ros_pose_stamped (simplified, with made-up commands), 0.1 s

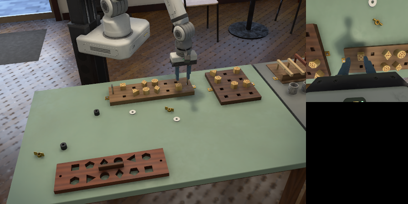R 500 -199 878, -1 -1 -100, -83 -56 1, 40. Base. Camera 863 -1296 1642, -34 71 -62, 92 40 -4
pose: {position: {x: 0.5002, y: -0.1993, z: 0.8782}, orientation: {x: 0.882, y: -0.472, z: -0.001, w: 0.004}}
gripper: {position: 0.0397}
base: {forward: 0.0000, left: 0.0000, turn_left: 0.000}

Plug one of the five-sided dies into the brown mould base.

pose: {position: {x: 0.5525, y: -0.1720, z: 0.8769}, orientation: {x: 0.882, y: -0.471, z: 0.000, w: 0.002}}
base: {forward: 0.0002, left: 0.0000, turn_left: 0.000}
